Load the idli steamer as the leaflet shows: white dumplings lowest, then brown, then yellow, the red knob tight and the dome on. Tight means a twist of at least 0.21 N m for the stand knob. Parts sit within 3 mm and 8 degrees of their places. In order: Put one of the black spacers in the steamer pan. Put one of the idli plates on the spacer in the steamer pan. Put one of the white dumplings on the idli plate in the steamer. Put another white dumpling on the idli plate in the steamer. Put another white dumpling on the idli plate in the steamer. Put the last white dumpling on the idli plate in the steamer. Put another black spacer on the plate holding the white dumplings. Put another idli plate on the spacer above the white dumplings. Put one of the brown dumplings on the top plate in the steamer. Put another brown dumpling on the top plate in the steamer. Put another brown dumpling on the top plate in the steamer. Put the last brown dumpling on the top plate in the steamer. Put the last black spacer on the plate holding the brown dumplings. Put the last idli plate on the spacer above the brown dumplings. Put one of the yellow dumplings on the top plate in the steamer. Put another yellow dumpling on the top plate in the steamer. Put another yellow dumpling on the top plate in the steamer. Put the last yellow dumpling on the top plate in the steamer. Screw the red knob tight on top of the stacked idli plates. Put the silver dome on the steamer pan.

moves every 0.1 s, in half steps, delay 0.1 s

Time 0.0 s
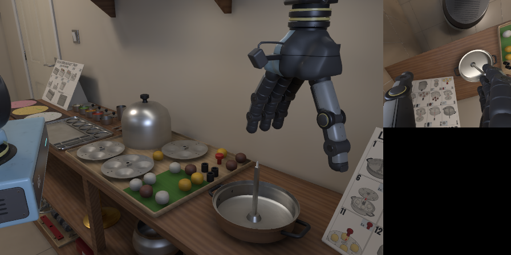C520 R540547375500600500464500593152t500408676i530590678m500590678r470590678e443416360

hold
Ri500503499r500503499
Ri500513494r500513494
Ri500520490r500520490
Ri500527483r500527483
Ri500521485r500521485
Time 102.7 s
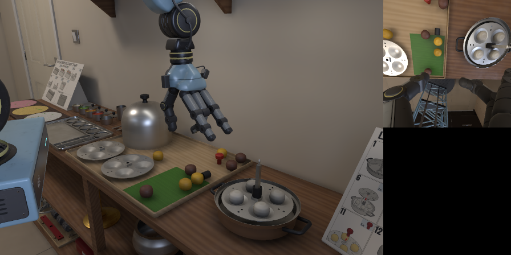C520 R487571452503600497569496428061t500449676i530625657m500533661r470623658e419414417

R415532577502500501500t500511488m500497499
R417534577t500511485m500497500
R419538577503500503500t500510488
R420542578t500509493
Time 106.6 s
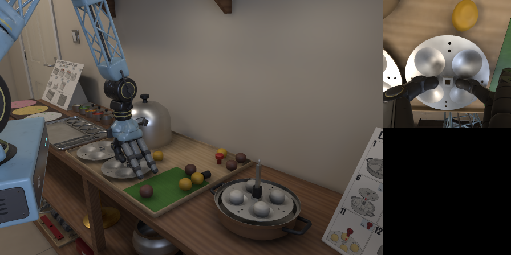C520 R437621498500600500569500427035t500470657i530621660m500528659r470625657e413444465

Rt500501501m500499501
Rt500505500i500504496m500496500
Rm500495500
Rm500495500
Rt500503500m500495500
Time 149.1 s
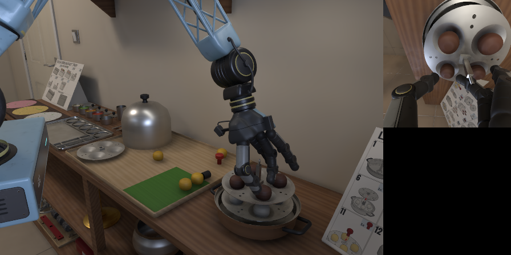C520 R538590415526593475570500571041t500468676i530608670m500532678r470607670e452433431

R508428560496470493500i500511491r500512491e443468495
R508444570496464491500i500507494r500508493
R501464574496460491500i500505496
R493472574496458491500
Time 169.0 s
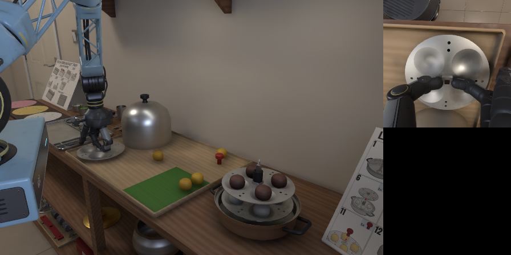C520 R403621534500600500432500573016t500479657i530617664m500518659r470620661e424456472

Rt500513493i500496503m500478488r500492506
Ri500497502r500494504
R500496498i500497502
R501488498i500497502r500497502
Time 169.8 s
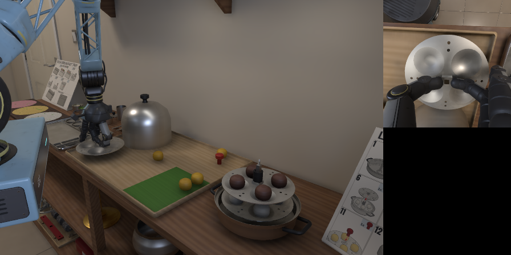C520 R404612533500600500432500574015t500480657i530606672m500518659r470605672e425450467

R551434439500520500500
R565446425498526500500
R571458418498528500500
R573462417498528500500
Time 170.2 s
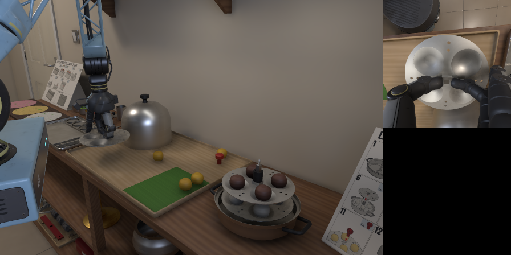C520 R414602522500600500443500582015t500480657i530606672m500518659r470605672e427440457

R574464415498528500500
R577464416498528500500
R577466418498528500500
R578466420500528500500
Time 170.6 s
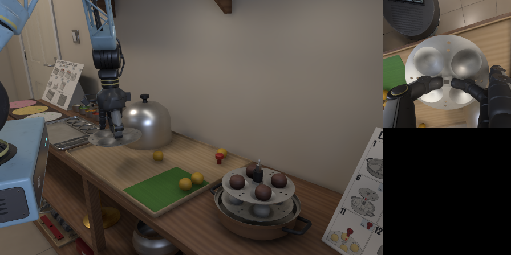C520 R429595505500600500460500592015t500480657i530606672m500518659r470605672e431430442

R578466420500528500500
R580468422498530500500
R582470421498530500500
R585472423498530500500
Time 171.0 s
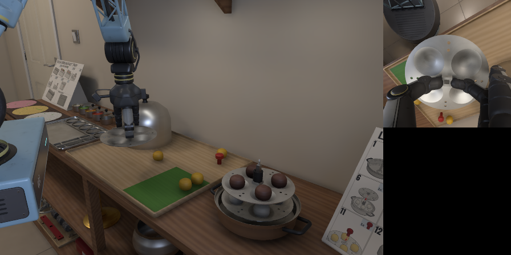C520 R446587487500600501482499598015t500480657i530606672m500518659r470605672e435422424

R585472425498528500500
R585472426498528500500
R588474428498528499500
R590476429500530498500
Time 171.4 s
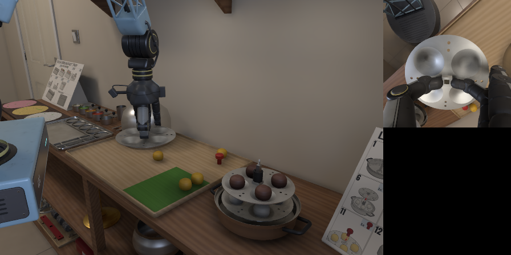C520 R464582472499600500502500600015t500480657i530606672m500518659r470605672e436418412

R593478433500530498500
R596480434500530500500
R596482436498528500500
R596484436498530500500
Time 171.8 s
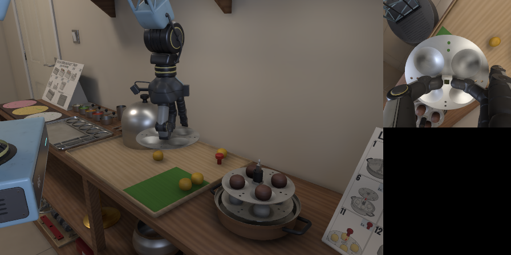C520 R480579461500600501520499598015t500480657i530606672m500518659r470605672e438417406

R596484438498530499500
R599486440500530498500
R602486443500528498500
R602488443500528500500
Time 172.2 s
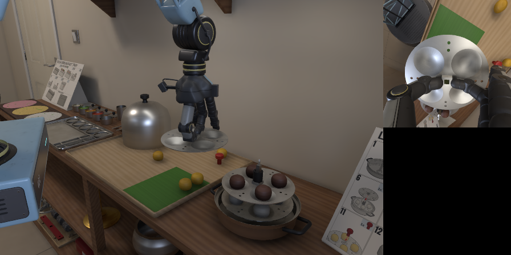C520 R500576448500600500540500592015t500480657i530606672m500518659r470605672e443417400

R602488445500530500500
R600490446500530498500
R601492448500528498500
R597492450500526498500
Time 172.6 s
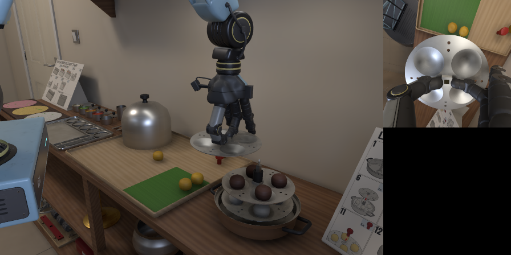C520 R523573436500600501559500581015t500480657i530606672m500518659r470605672e453421396

R586496455500524500500
R570504465500520498500
R546512477498514499500
R524516488
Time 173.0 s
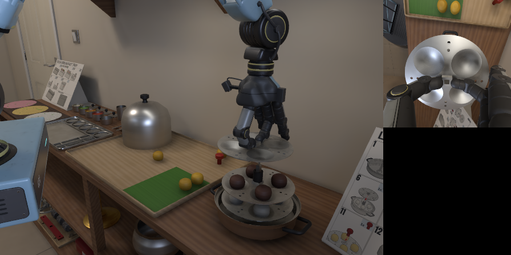C520 R537574429499600500570500571015t500480657i530606672m500518659r470605672e461425395

R507514496500502498500
hold
hold
R500498502500500500500
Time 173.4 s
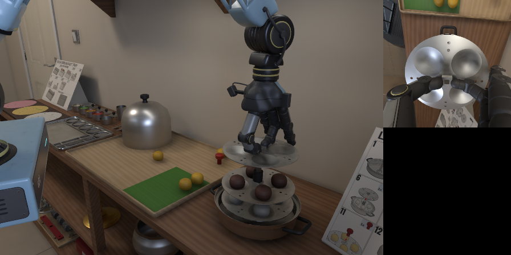C520 R538576428500600500571500570015t500480657i530606672m500518659r470605672e462426396

hold
hold
R498502499
R498508499
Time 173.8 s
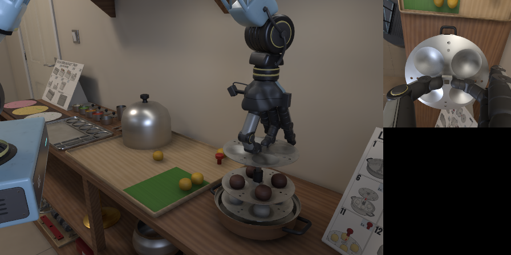C520 R539576428500600500571500570015t500480657i530606672m500518659r470605672e462426396

R500522500
R500532500
R500538500
R500536500
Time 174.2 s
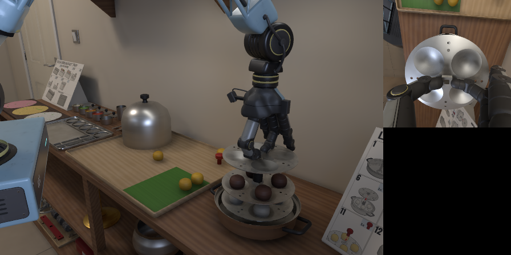C520 R538581428500600500571500570015t500480657i530606672m500518659r470605672e464428396

R500534500500494500500
R500530500500490500500
R500516500
hold
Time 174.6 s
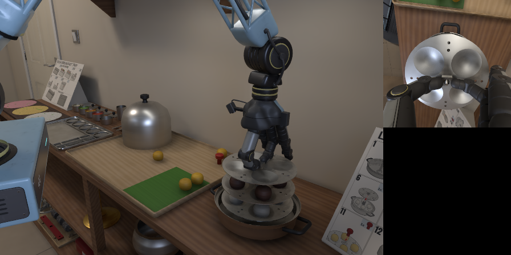C520 R539588428500600500568500573015t500479657i530606672m500518659r470605672e468431397

hold
Rt500510495i500502499m500483491r500502499
Rt500503498i500501500m500494497r500501500
Rt500499500m500499500
Rm500501500
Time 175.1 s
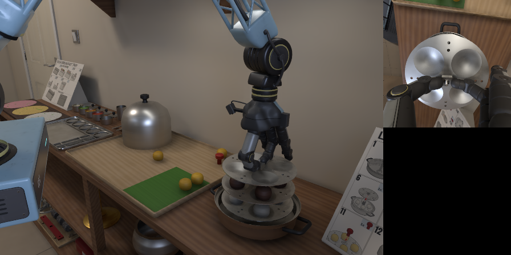C520 R538588428500600500568500573016t500479658i530607671m500518660r470606672e469432397

Rt500499500
R500498500m500501500
R500488500t500497500i500502499m500503500r500502499
R500474500t500493500i500507495m500507500r500508495
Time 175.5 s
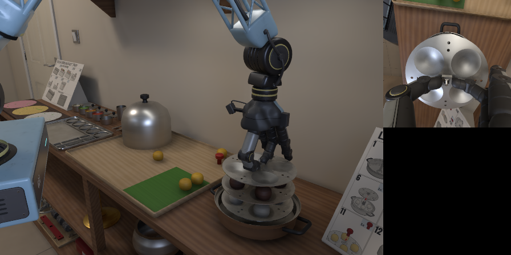C520 R538588428500600500568500573019t500477658i530605672m500520660r470605672e468431397

R500456498t500490501i500512491m500509500r500512491
R500448498t500493500i500513490r500509493
R500456500i500511491r500513489
R500470500i500508493r500513489
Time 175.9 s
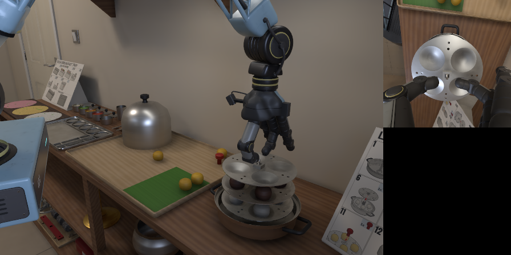C520 R538580428500600500568500573035t500470658i530616664m500528660r470611668e464428396

hold
R500496500i500503497r500508494
Rr500507494
hold
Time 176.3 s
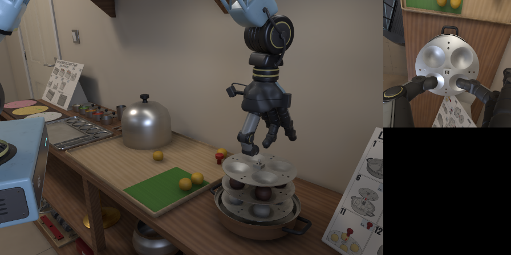C520 R538576428500600500568500573038t500468657i530624657m500529660r470621661e462427395

hold
Rt500498503m500503502
Rt500489512m500515512
Rt500463521m500537519
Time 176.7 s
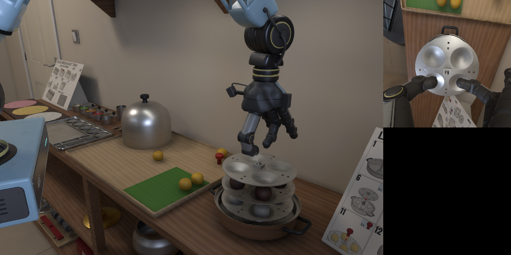C520 R538577428500600500568500573046t500465662i530624657m500534665r470624657e462427395

Rt500448516m500546515
Rt500456506m500538506
Rt500474498m500521500
Rt500488497m500512498
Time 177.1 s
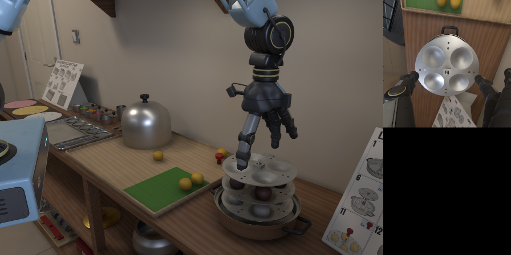C520 R538577428500600500568500573148t500413678i530624657m500584680r470624657e462427395

hold
hold
R489494507500494500500t500502499m500497499
R477490516500488500500t500506500m500493500
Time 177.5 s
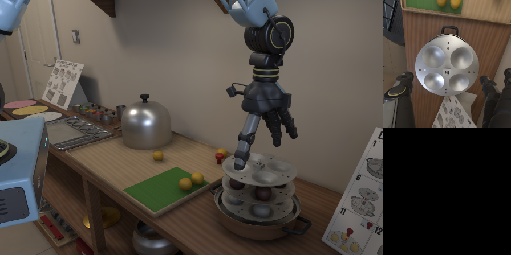C520 R538576429500600500567500574152t500409676i530624657m500589678r470624657e462426395

R454488531500480500500t500509500m500491500
R438492543500472500500t500510500m500490500
R426506550500466500500t500510499m500490499
R422518553500464500500t500508499m500490499
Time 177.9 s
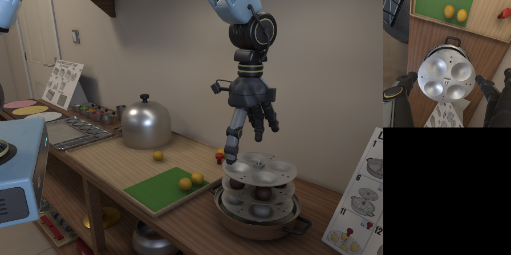C520 R527575436500600500553500585131t500421676i530624657m500575678r470624657e456423396

R422534553500464500500t500506500m500490500
R423544555500464502500t500506500m500490500
R424550553500464502500t500507499m500489500
R424552553500466502500t500508499m500489500
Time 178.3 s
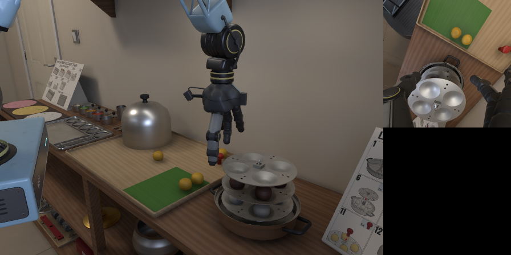C520 R513582446500600500533500595114t500427676i530624657m500564678r470624657e455423400

R424552553500466500500t500508499m500489500
R426556552500466500500t500508500m500489500
R429562549502468500500t500509500m500489500
R438566543502472500500t500509500m500489500
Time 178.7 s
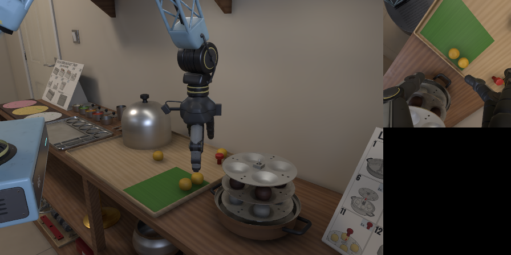C520 R497595458500600500506500600088t500438676i530624657m500549678r470624657e457427410

R454568529500480500500t500510500m500489500
R474564519500488500500t500509500m500495500
R489548507t500509500m500495500
R498532500502498500500t500510500
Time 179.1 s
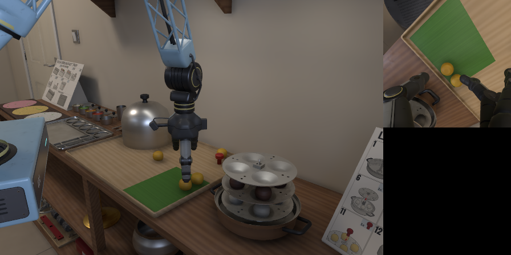C520 R490606462500600499496501600070t500447676i530624657m500540678r470624657e460433419

Rt500511500
Rt500502500i500500501m500495499
R500500500t500509499i500497503m500484497r500498502
Rt500502500i500500501m500501500r500500499
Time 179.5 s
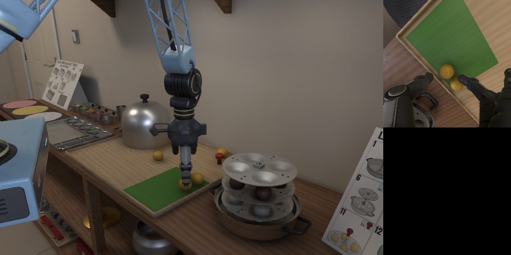C520 R490609462500600500496500600056t500455676i530625657m500535677r470624657e463435421

Rm500503501
R500504500t500501501i500501499m500501502
R500514498t500504501
R500524498t500505500m500495500
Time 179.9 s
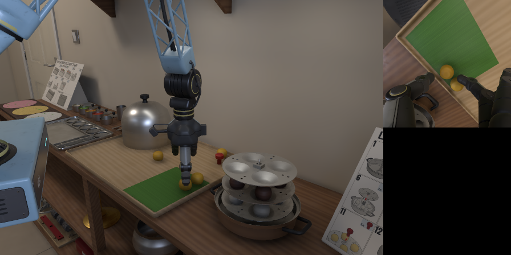C520 R490610462500600500496500600051t500459676i530623659m500533678r470620661e463435421

R500532500t500505500m500494500
R500528500t500506500m500494500
R500522500t500505500m500495500
R500510500500500500500t500506500m500494500
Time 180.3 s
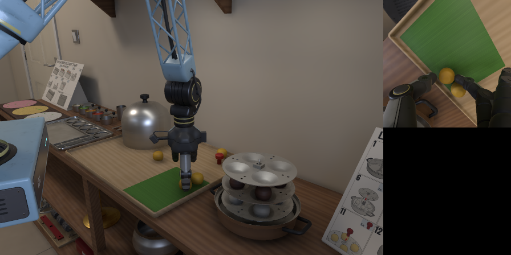C520 R490615462500600500496500600038t500465676i530622660m500526678r470619662e465439424

Rt500506500m500494500
Rt500502499m500496499
Rt500505498i500499500m500492497r500502498
R500494500i500495504r500498502
